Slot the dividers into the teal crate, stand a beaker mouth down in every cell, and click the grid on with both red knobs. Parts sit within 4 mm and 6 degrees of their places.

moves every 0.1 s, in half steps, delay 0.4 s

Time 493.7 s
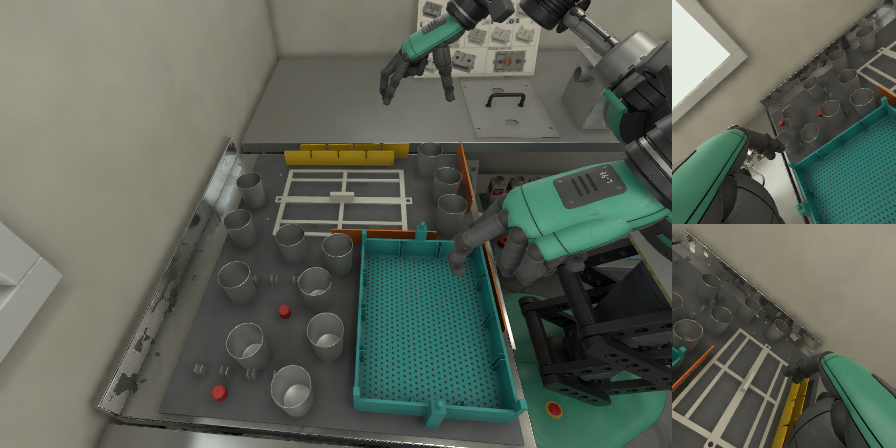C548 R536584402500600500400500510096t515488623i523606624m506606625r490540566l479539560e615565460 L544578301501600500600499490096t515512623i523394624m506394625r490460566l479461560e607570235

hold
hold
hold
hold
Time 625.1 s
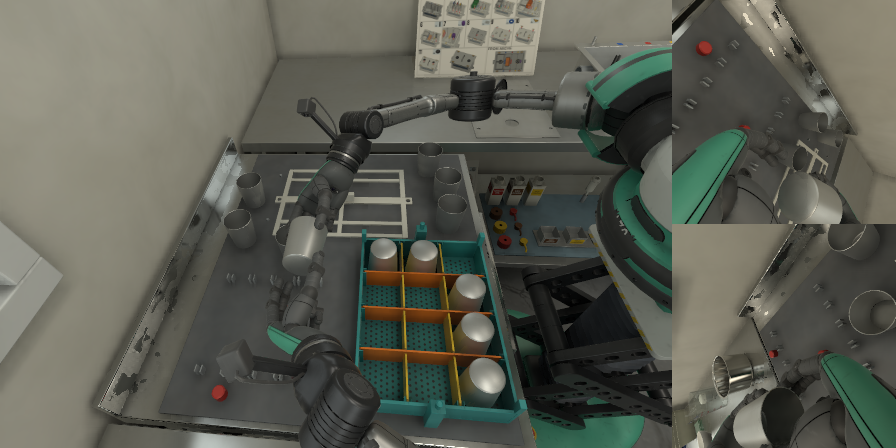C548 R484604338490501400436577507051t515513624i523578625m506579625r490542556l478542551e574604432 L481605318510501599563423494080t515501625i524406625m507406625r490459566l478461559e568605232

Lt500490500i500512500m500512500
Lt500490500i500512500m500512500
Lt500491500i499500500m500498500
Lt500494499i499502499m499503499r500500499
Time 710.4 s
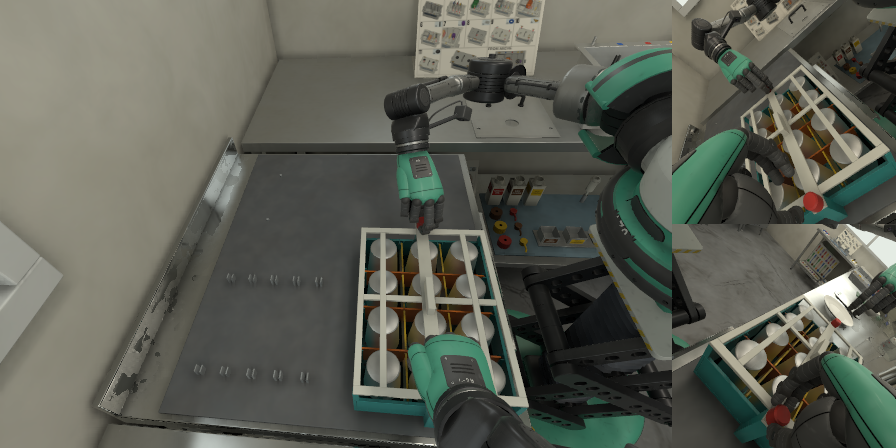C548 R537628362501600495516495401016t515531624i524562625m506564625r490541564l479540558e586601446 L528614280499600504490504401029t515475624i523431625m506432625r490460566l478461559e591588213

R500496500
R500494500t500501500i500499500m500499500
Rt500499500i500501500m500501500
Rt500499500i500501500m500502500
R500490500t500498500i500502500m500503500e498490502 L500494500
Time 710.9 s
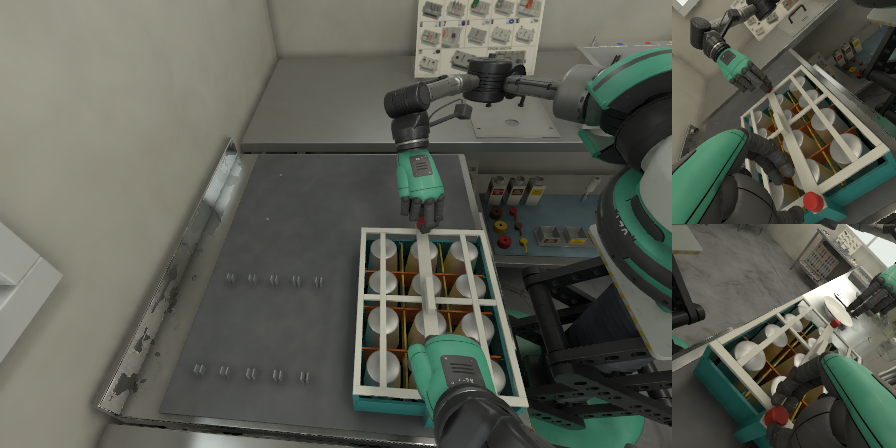C548 R537627362501600495516495401017t515531625i524562626m507564625r490540564l479539558e586601446 L528614280499600504490504401029t515475624i523431625m506432625r490460566l478461559e591588213

R500476500t500497500i500503500m500503500 L500486500
R500456500t500495500i500505500m500504500 L500474500
R502438500m500502500r500500501l500500501 L500466500
R502424500r500500502 L502460500
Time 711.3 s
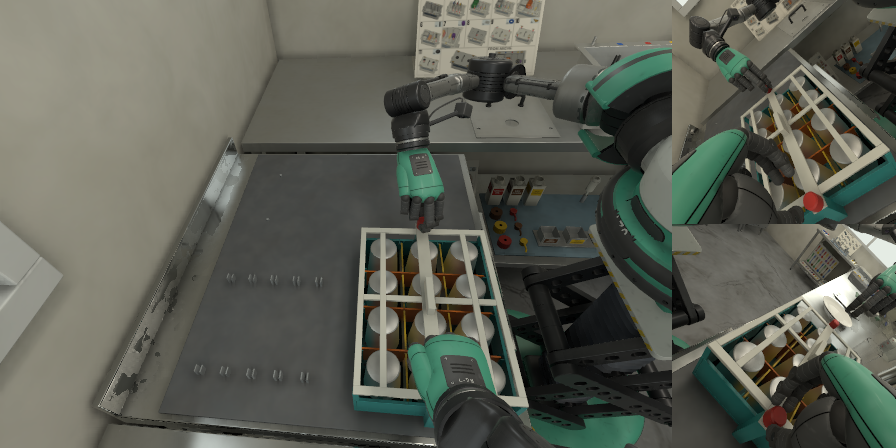C548 R537626362500600495516495401019t515530625i524563626m507565625r490540564l479539558e586601446 L528614280499600504490504401029t515475624i523431625m506432625r490460566l478461559e591588213

R502416500l500500501 L502458500
R500414500l500500501e485462488 L500458500
R500420500e485462488 L500462500
R500438500e489470489 L500470500
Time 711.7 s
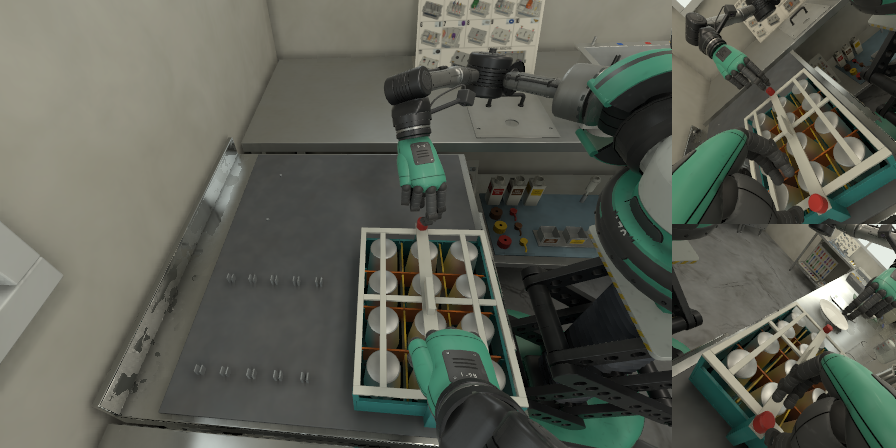C548 R537618362500600495516495401028t515526625i524568626m507569626r490540564l479539558e584597446 L528609280499600504490504401029t515475624i523431625m506432625r490460566l478461559e590587214

R502460500 L502482500
R500478500 L500490500
R500492500
hold
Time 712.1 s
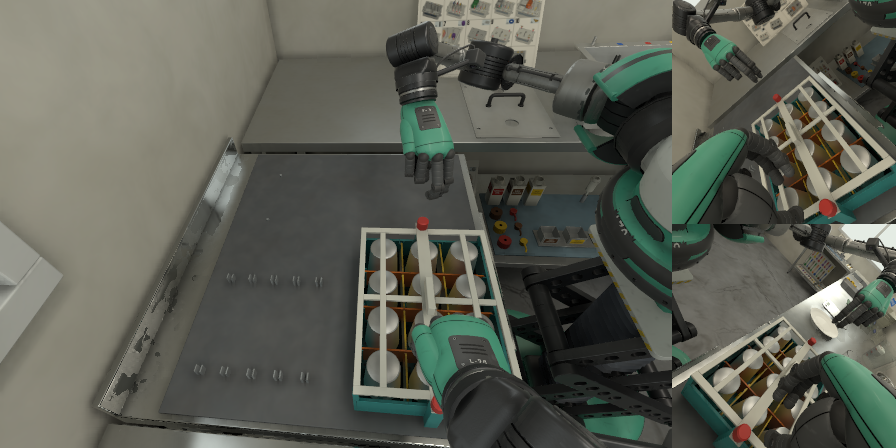C548 R537602362500600495516495401029t515525625i524569626m507569626r490540566l478539559e581590443 L528601280499600505490504401029t515475624i523431625m506432625r490460566l478461559e588586215

R500500500
hold
hold
hold
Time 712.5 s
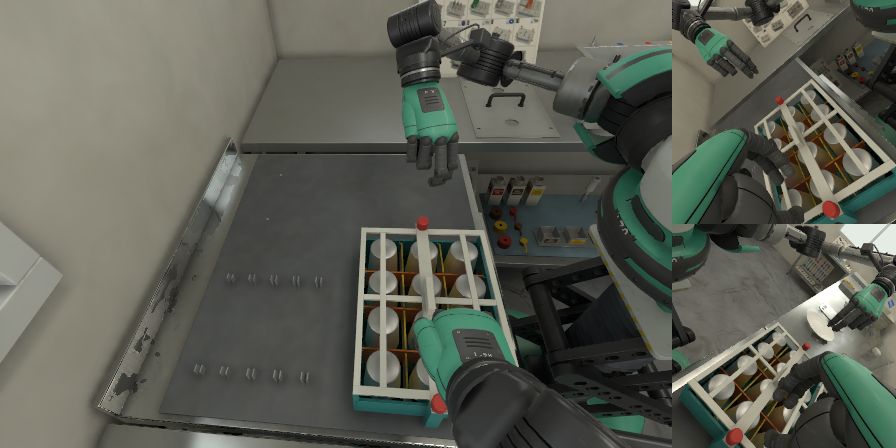C548 R537596362501600495516495401029t515525625i524569626m507569626r490540566l478539559e580588442 L528599280499600504490504401029t515475624i523431625m506432625r490460566l478461559e587585215

hold
R500502500
hold
hold
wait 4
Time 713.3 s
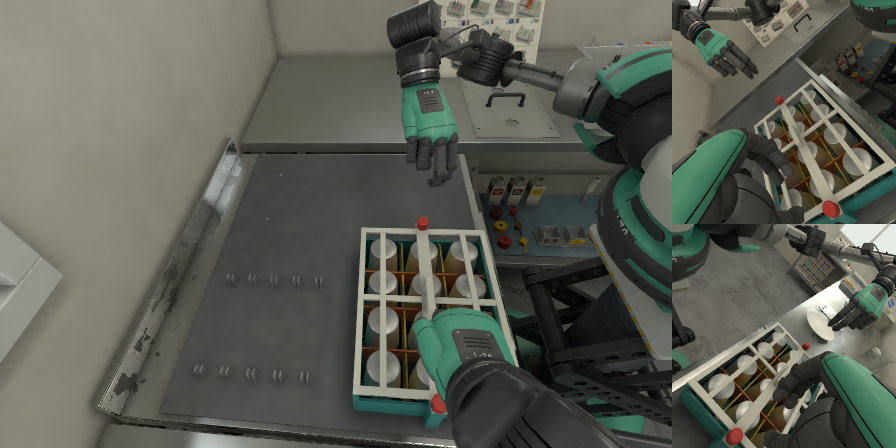C548 R537597362501600495516495401029t515525625i524569626m507569626r490540566l478539559e580588442 L528599280499600504490504401029t515475624i523431625m506432625r490460566l478461559e587585215

hold
hold
hold
hold
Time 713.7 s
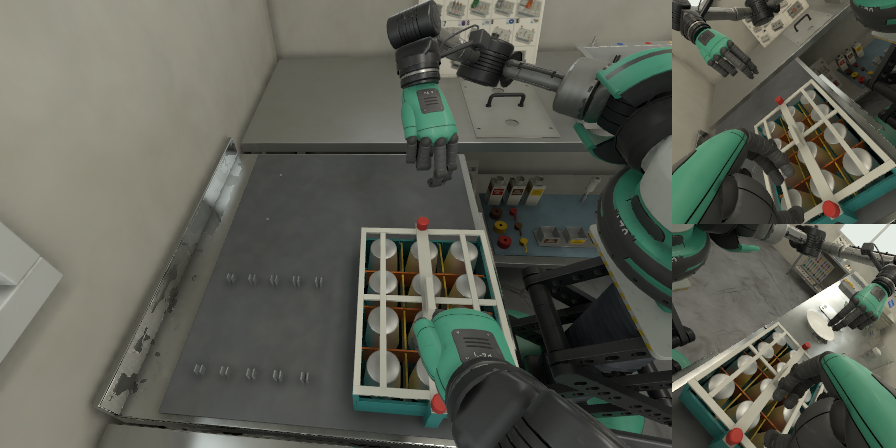C548 R537597362501600495516495401029t515525625i524569626m507569626r490540566l478539559e580588442 L528599280499600504490504401029t515475624i523431625m506432625r490460566l478461559e587585215

hold
hold
hold
hold
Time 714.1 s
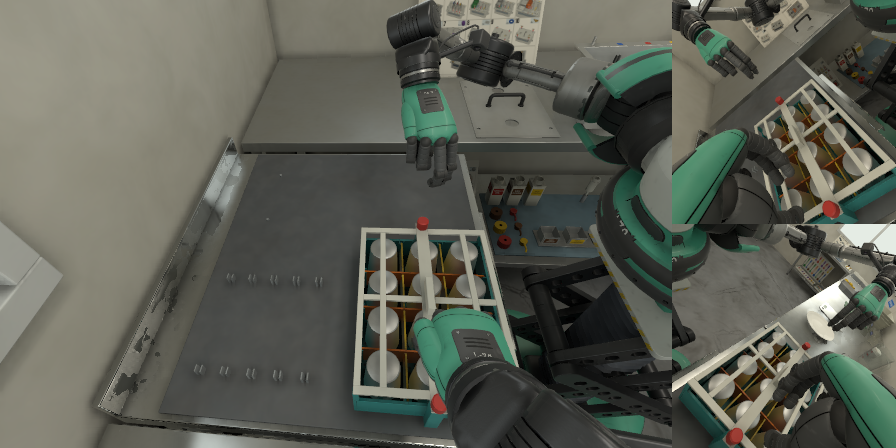C548 R537597362501600495516495401029t515525625i524569626m507569626r490540566l478539559e580588442 L528599280499600504490504401029t515475624i523431625m506432625r490460566l478461559e587585215

done
